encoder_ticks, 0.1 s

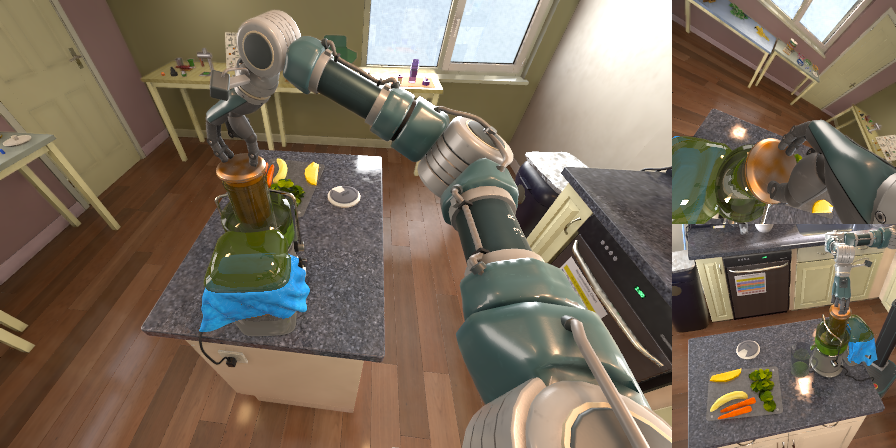R joints 91 39 -68 83 85 -76 3, 638 -98 435, -1 -1 -100, 76 65 -1, 47, tips 15 16 124, 24 78 125, 6 77 125, -10 41 66, -22 39 59. Torso joints 914. Base. Head -28 45. Camera 127 -42 724, 62 -33 -71, -47 -88 0
3078,2486,1280,2992,3012,1180,2088,47,15,16,124,24,78,125,6,77,125,-10,41,66,-22,39,59,914,0,0,2048,1726,2559

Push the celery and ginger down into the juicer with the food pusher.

3074,2488,1279,2996,3011,1181,2089,47,14,16,124,24,77,125,6,77,125,-10,40,66,-21,39,59,914,0,0,2048,1726,2559
